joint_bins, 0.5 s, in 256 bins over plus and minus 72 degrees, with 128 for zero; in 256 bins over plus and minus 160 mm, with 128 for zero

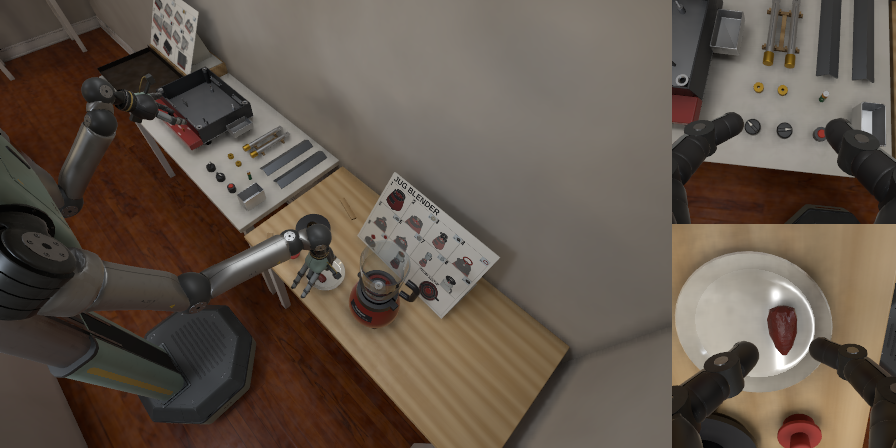R joints 21 2 7 67 22 -88 150, 568 -332 70, 0 -1 -100, -100 -1 0, 33, tips 0 -26 145, 23 101 131, 0 24 146, -23 102 129. L joints -2 7 1 138 38 -95 58, 508 309 375, 67 4 -74, 4 -100 -1, 53, tips 0 37 145, 23 -100 131, 0 -34 146, -23 -98 133. Torso joints 926. Base. Camera 273 -715 1131, 37 39 -84, 73 -69 0

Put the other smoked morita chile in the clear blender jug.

132 126 134 111 126 142 127 61 128 128 129 128 129 127 128 129 128 128 129 127 128 128 128 128 128 128 128 109 128 128 128 128 128 128 128 128 128 128 128 128 128 128 128 128
